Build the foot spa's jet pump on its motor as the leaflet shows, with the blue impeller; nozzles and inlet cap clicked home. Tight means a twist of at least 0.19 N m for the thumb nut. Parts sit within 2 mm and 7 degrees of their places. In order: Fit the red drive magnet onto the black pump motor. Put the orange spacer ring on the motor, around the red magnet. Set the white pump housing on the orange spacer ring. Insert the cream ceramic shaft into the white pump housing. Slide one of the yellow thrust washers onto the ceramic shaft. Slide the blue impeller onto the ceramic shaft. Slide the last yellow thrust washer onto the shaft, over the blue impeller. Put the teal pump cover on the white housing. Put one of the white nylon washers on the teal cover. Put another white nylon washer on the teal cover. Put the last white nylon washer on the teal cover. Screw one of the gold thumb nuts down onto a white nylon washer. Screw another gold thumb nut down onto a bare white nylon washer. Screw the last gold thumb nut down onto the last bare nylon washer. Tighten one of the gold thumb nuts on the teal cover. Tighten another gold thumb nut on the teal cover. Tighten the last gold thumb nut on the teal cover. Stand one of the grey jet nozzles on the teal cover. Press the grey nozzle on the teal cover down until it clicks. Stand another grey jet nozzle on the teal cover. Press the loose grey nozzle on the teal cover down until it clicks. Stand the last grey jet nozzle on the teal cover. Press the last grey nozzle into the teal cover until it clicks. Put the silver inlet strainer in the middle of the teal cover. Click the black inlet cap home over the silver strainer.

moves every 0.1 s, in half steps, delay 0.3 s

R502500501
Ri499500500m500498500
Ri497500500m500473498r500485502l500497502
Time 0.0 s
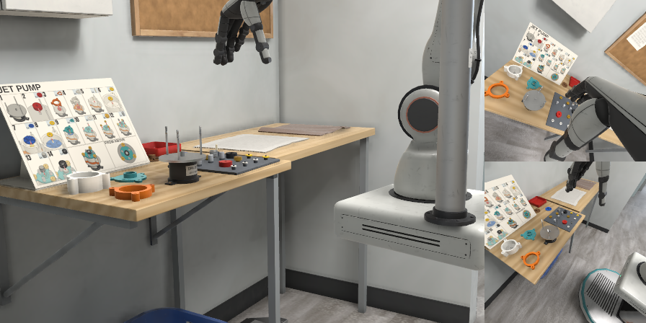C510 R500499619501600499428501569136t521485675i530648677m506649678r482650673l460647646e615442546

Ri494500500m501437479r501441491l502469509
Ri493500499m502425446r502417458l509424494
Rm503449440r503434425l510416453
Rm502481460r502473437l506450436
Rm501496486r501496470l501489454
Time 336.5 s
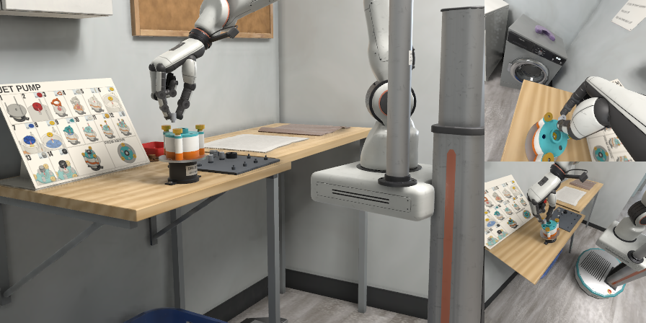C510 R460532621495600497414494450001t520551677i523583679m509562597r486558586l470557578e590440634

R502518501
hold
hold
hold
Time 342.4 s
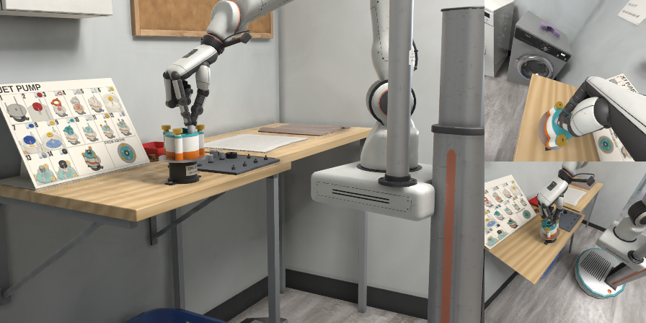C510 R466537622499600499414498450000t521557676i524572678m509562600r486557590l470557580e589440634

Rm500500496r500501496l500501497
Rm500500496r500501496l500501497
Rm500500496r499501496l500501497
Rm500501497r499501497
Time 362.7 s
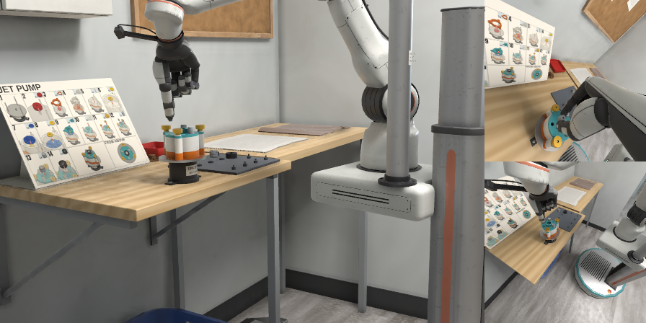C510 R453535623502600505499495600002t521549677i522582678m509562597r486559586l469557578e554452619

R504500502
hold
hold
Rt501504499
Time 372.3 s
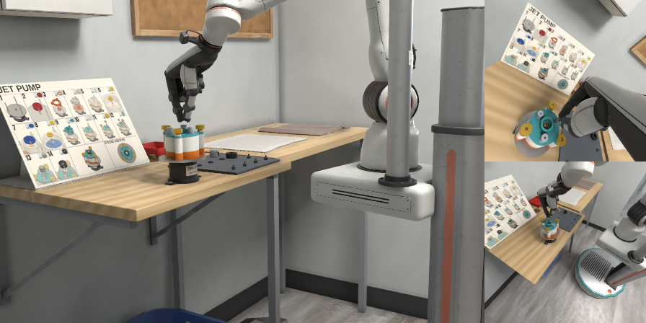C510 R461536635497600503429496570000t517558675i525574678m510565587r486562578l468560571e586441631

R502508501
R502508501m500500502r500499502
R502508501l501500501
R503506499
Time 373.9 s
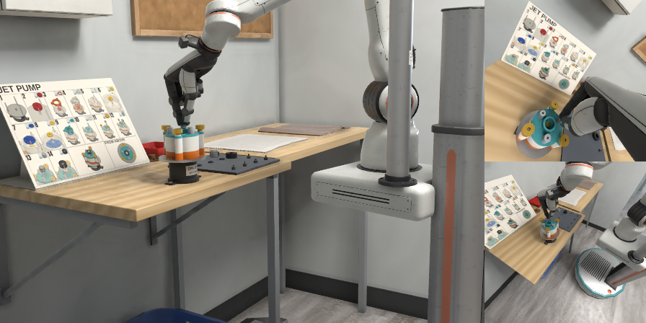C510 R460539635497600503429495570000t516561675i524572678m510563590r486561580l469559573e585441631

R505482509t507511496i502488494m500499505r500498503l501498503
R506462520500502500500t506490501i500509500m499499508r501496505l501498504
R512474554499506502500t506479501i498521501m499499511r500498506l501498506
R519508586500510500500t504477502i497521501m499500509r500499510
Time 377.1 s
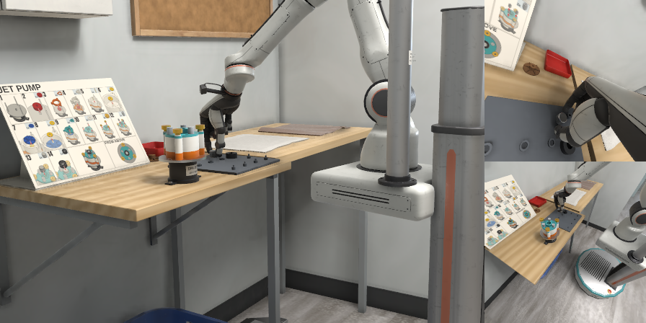C510 R475570705499600503449497586022t521536677i522597678m509562605r486557594l470555585e572444644

R502498501t500505500i500494500
Rt500505500i500494500
Rt500501500
Rt501504499i501495499r500500499l500500499
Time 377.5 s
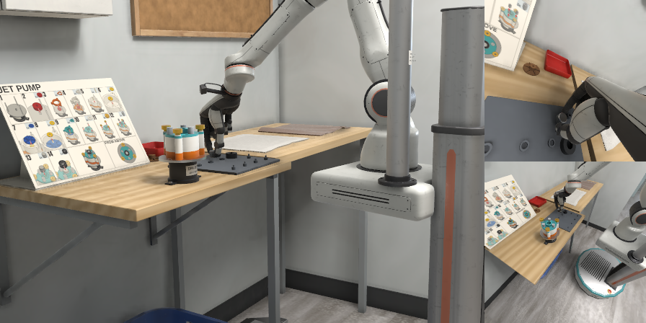C510 R475570705499600503449497586012t521543677i522590678m509562605r486557594l470555585e572444644

Rt501508497i502492497m500500496r500500496l500500496
Ri501492497l501501496
Rt501510498i501491498m500500495r500500496l501501496
Rm500500496r500500496l501501496
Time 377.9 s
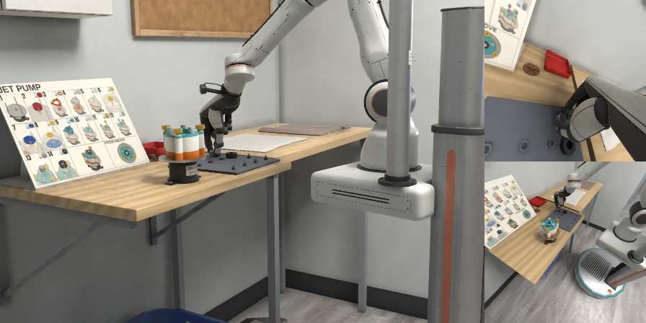C510 R475570705499600503449497586009t521544677i522587678m509562604r486557592l470555583e572444644

Rt500509498m500500496r500500496
Rm500500496r500501496l500501497
Rm500500496r500501496l500501497
Rt501509498m500500496r500501496l500501497
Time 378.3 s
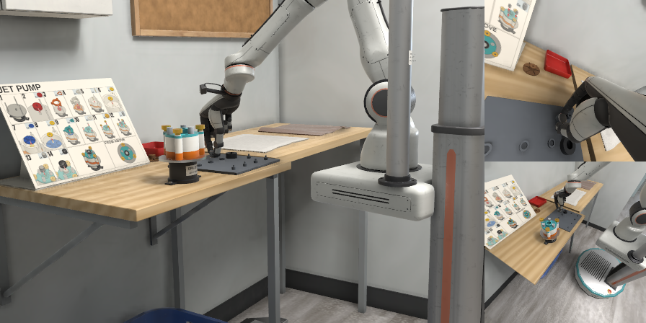C510 R475570705499600503449497586009t521545677i522587679m509563598r486557587l470557578e572444644

Rm500500496r499501496l500501497
Rm500500496r499501497
Rm500501496r499502498l500501498
hold
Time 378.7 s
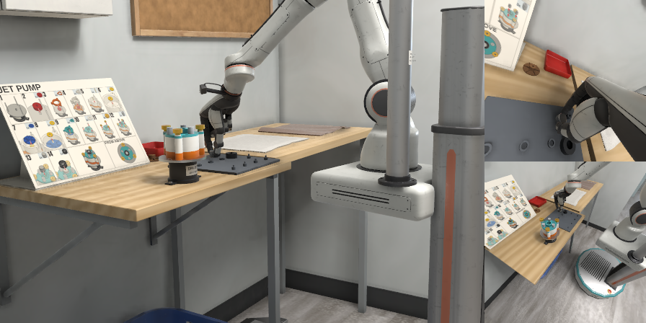C510 R475570705499600503449497586009t521545677i522587679m509563593r486558582l469558574e572444644

R503496499
R503482499r500502499
R500462496
R498442477500492500500
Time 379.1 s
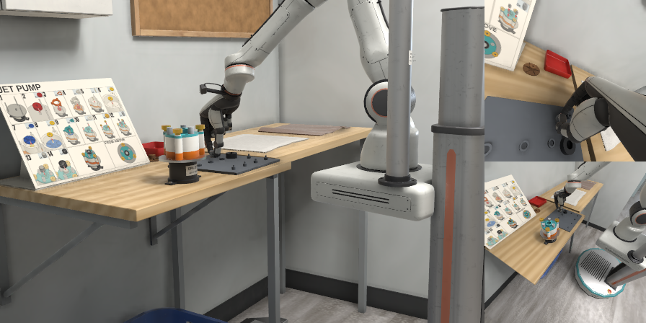C510 R475570705499600503449497586009t521545677i522587679m509564589r485560580l469559572e572444644

R495432454500484500500
R489438429500474500500
R486450412498468499500
R485456405498466499500
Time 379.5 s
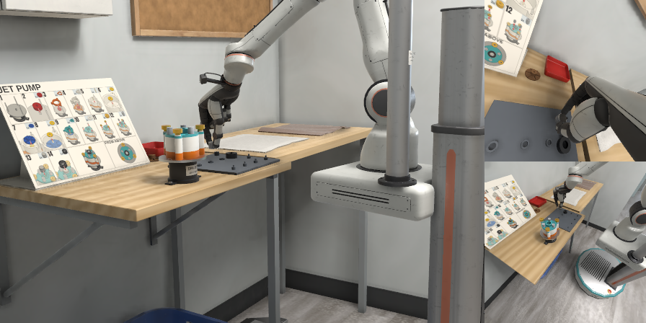C510 R474559700498600503444496583009t521545677i522587679m509564589r486561579l469559572e580442640

R484458406498466499500
R484460406496466498500
R483460404496466498500
R483458404496464500500
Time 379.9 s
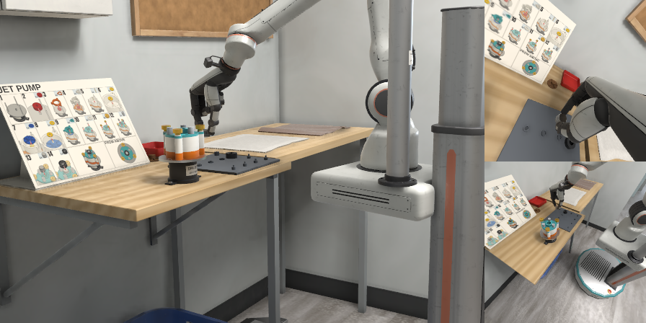C510 R470549680498600504425496566009t521545677i522587679m509564589r486561579l469559572e589440635

R485458405497464501500
R485458405497466501500
R483458404496466500500
R482460406496466498500
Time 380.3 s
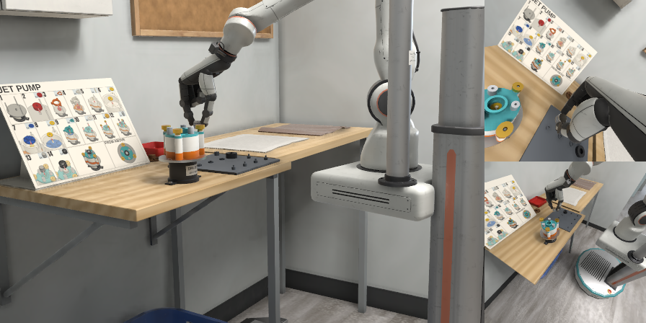C510 R466540659497600503411496545009t521545677i522587679m509564589r486561579l469559572e595440633

R482462406496464498500
R485480409496466500500
R487504423496472500500
R493526455496484500500t502509498
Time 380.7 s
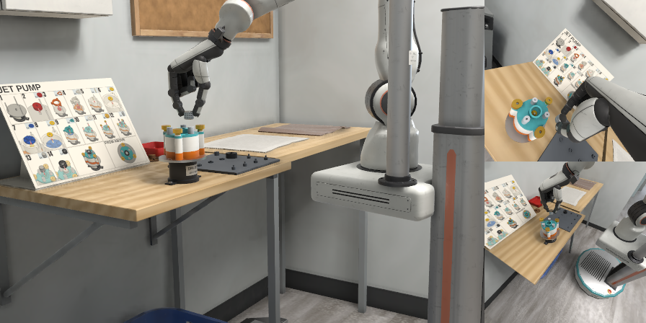C510 R462531638498600502402497520009t521545677i522587679m509564589r486561579l469559572e597440633

R497534483
R501524498497498501500
R502510501
hold
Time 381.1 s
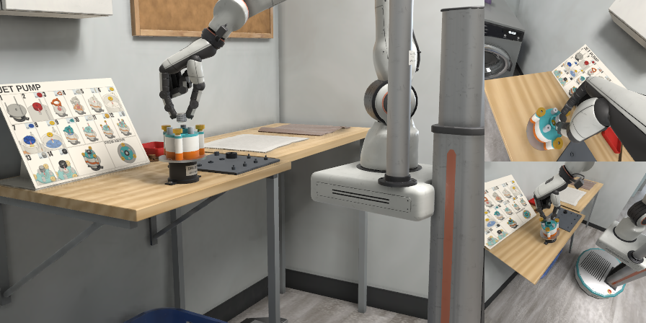C510 R460535627498600501400497507009t522545677i522587679m509564589r486561579l469559572e593440633

R504500502
hold
hold
R502502501499500502500
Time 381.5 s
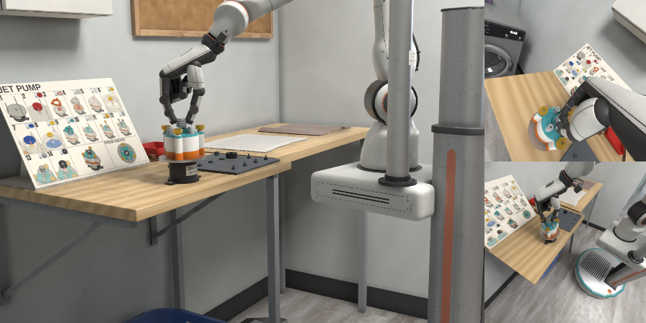C510 R460537627497600501400497506009t522545677i522587679m509564589r486561579l469559572e593440633

R499506502
R501508503
R502508501502500501500
hold
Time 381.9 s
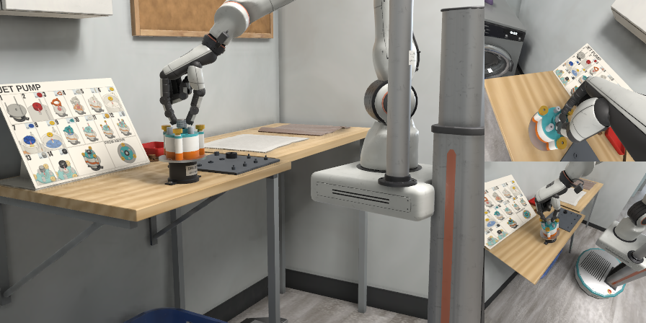C510 R460537627497600500400497506009t522545677i522587679m509564589r486561579l469559572e593440633

R502500501
hold
hold
Rt501507498i501494498
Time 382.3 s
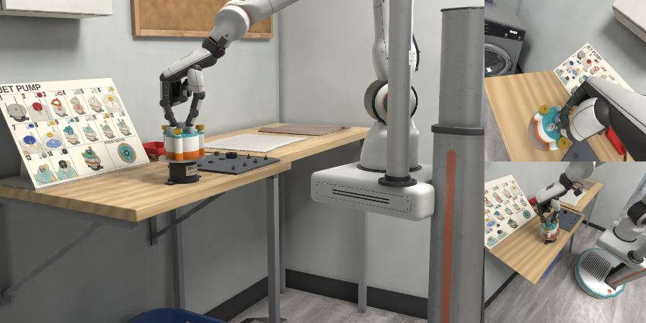C510 R460539627496600501400496506009t522545677i522587679m509564589r486561579l469559572e592440633

Rt500502499i500498499
Rt500499500i500501500
Rt500499500i500501500
Rt500498500i500502500
Rt500498500i499502500
Rt500495500i499506500m500499502r500499502l500499502
Rt500491500i499510500m500500503
Rm500498509r500497508l500499506
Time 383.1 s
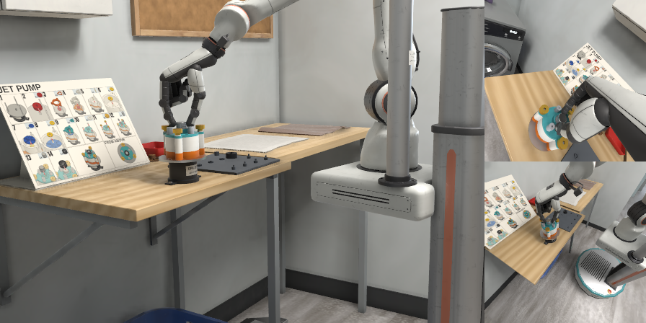C510 R460539627496600501400496506013t522542677i522590679m509564589r486561579l469559572e592440633

Rm500499506r500498505l502496506
Rm500497507r500496506l502498507
Ri500500499m500498506r500497505l501499506
hold
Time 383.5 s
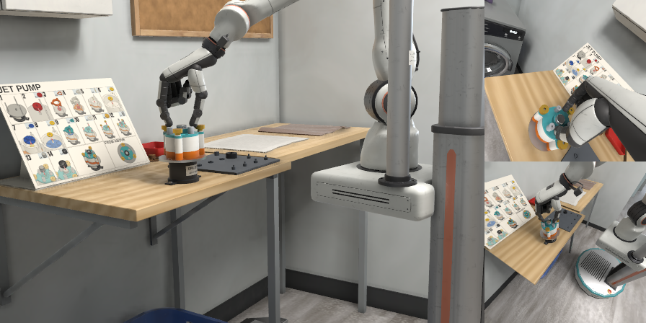C510 R460539627496600501400496506026t522534677i521600679m509562597r486558586l469557578e592440633

Rm500501503r500500502l500500503
Rm500501502r500501502
Rm499501502
R504498502m499501502r500501502
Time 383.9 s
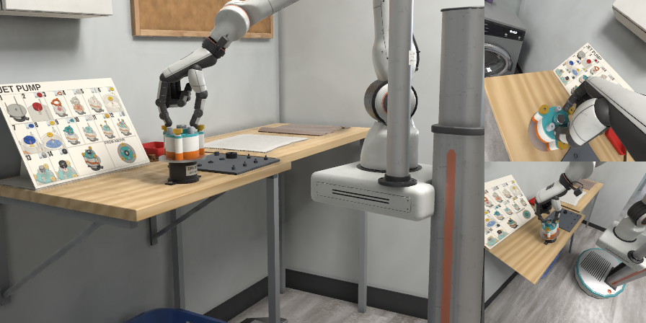C510 R460539627496600501400496506026t522533677i521600678m509560603r486556592l469555584e592440633

Ri500499500
R502494501m500501501r500501501
R502474501
R506454507500502500500
R517460534500516500500
R529484566498532499500
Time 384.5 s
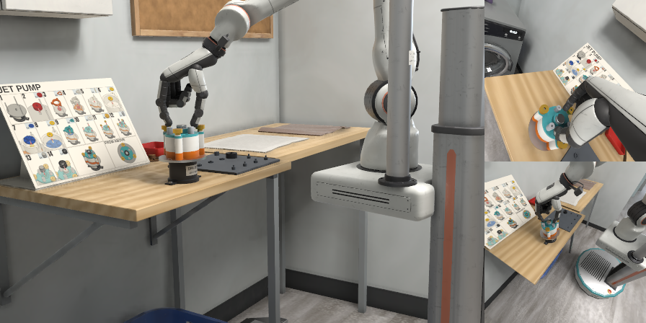C510 R460538627496600501400496506026t522533677i521600678m509561605r486557594l469556585e593440633

R536514588498542499500
R537534595501546498500
R539544596503546499500
R540544598503546499500
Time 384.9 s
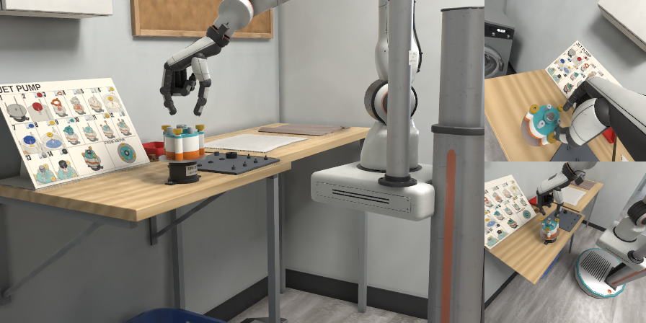C510 R464532637496600500403496523026t522533677i521600678m509561605r486557594l469556585e600440633

R540544598503546499500
R540544598503548499500
R539544596503548499500
R539544596502546496500
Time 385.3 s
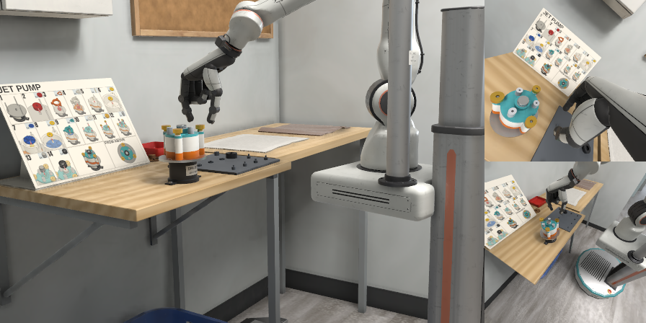C510 R472541658497600501416497555026t522533677i521600678m509561605r486557594l469556585e600440633

R540544598504546497500
R540544598503548499500
R539546596503546499500
R536550588504542497500
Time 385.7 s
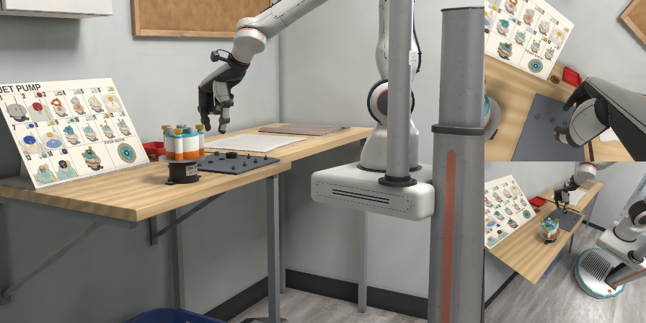C510 R481551679498600501441499581026t522533677i521600678m509561605r486557594l469556585e594440634

R526550558503528499500
R513548528503514499500
R507530508
R504512502
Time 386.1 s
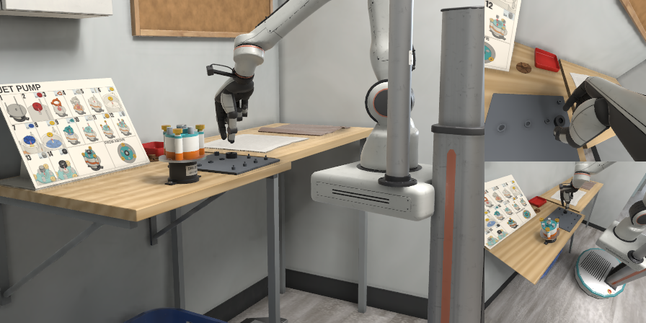C510 R489561698499600501469499595026t522533677i521600678m509561605r486557594l469556585e584441638

hold
R502500501502502501500
hold
hold
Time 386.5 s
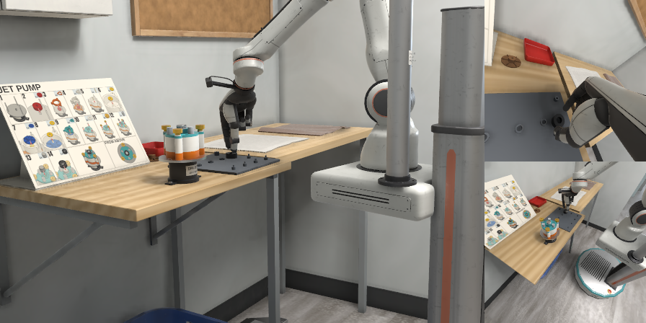C510 R489566700500600502472498596026t522533677i521600678m509561605r486557594l469556585e581441639

R503512499
R503524499
R503526499
R502518501
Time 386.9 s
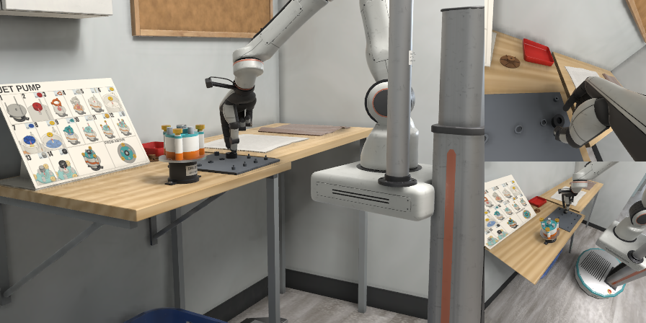C510 R489567700499600502473498596026t522533677i521600678m509561605r486557594l469556585e581442639

R502510501
hold
hold
Rt500505500i500496500
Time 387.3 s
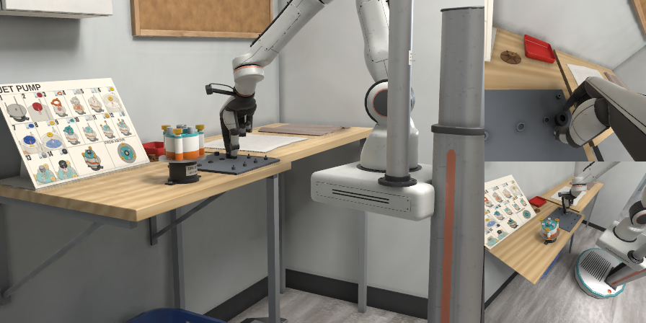C510 R489572700500600502473498596026t521533677i521600678m509561605r486557594l469556585e578442640

hold
Rt500506500i500495500
Rt500507499i500495500
Rt500507499i500495500
Rt500507499i500495500
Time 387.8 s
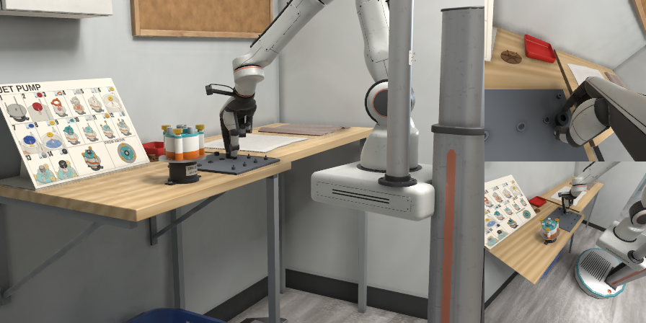C510 R489572700499600502473498596024t521534677i522597678m509561605r486557594l469556585e578442640

Ri500495500
Rt500502500i499499500
Rt500506499i500496499m500500499r500500499l501500499
Rt501510498i501493498m500500496r500500496l501500496
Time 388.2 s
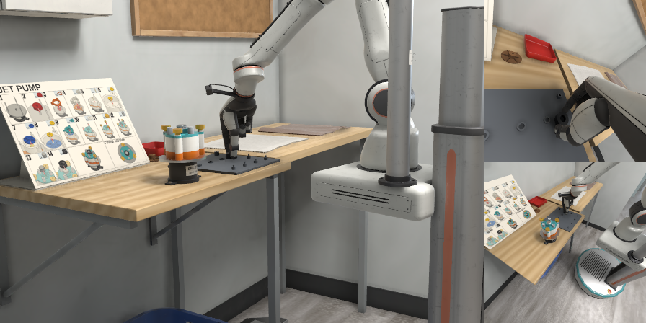C510 R489572700499600502473498596018t521537677i522592679m509561605r486557594l469556585e578442640

Ri501492498m500500495r500500496
Rt501511498i501492498m500500495r500500496l501501496
Rm500500495r500500496l501501496
Rm500500496r500500496
Rm500500496r500501496l500501497
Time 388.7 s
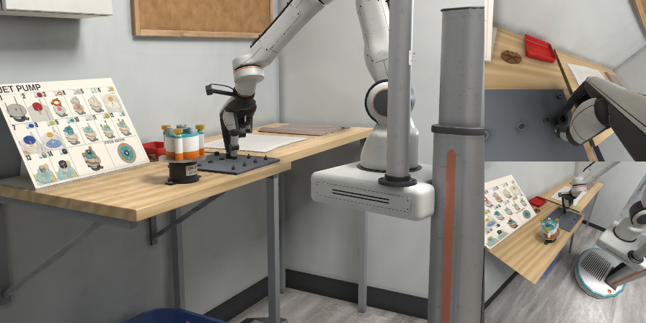C510 R489572700499600502473498596017t521538677i522590678m509562601r486557590l470556581e578442640

Rm500500496r500501496l500501497
Rm500500496r499501496l500501497
Rm500500496r499501497l500501497
R502492501
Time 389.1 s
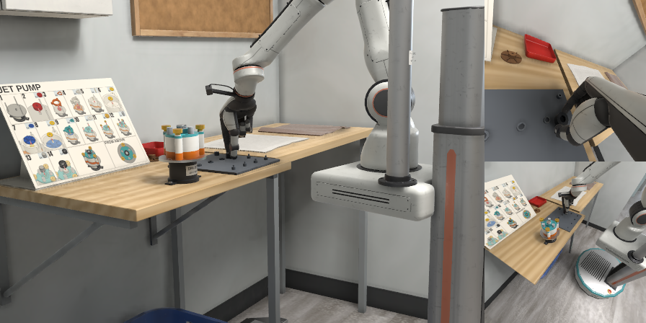C510 R489572700499600502473498596017t521538677i522590678m509562595r486557585l470557577e578442640

R503476499m500502498r500502498l500501498
R497458483503492499500
R485444457501478498500
R476442434500468500500m500501499r499502499
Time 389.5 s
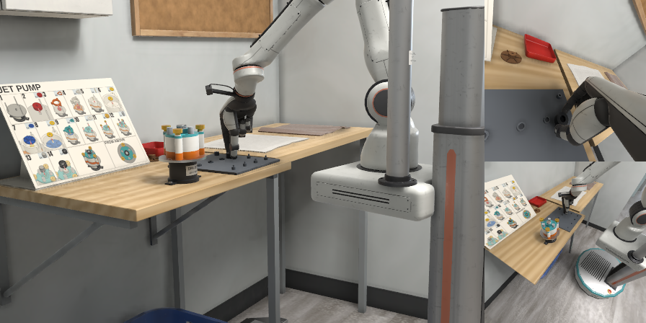C510 R489571700500600502473498596016t521539677i522591678m509562591r486558581l469559573e580442640

R471446420499462502500
R469450415498458499500
R467452414498458499500
R466452411497458501500
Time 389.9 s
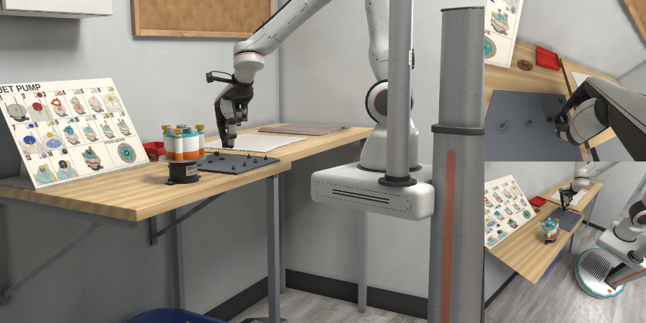C510 R485559689499600503456497590017t521539677i522591678m509564589r486560580l469559572e590440635

R468452412496458500500
R466450411496456500500
R466450411496456500500
R466450413496456500500
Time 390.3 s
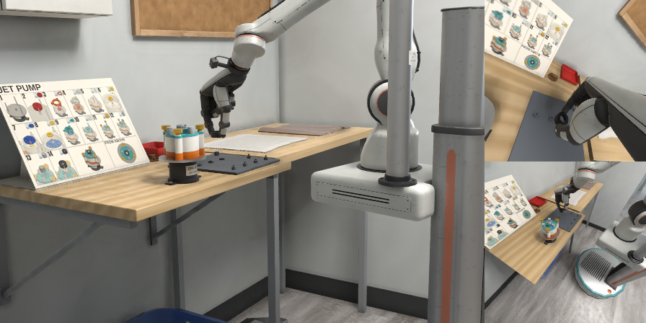C510 R478549670499600503431497572017t521539677i522591678m509564589r485561579l469559572e598440633

R466452413497456501500
R467452414497458501500
R467452414496458500500
R467464416496458500500
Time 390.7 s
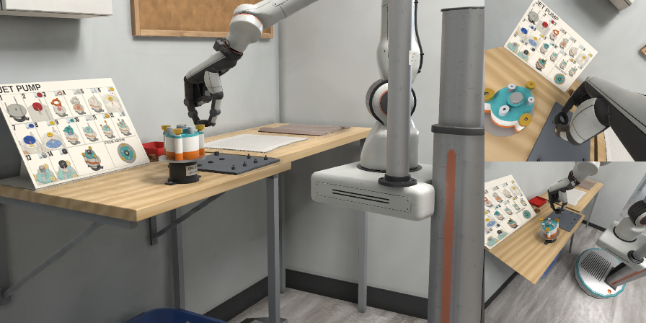C510 R470538651499600503411498545017t521539677i522591678m509564589r485561579l469559572e600440633

R469486419495460502500
R477508441495472502500
R490528473496488500500
R498530495
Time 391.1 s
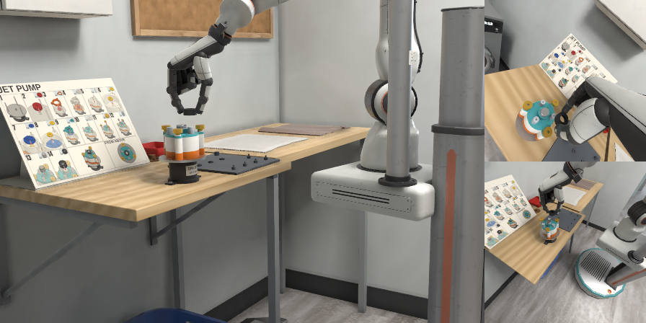C510 R462530632498600502401498515017t521539677i522591678m509564589r485561579l469559572e596440633

R502518501
hold
hold
R502498501499500502500
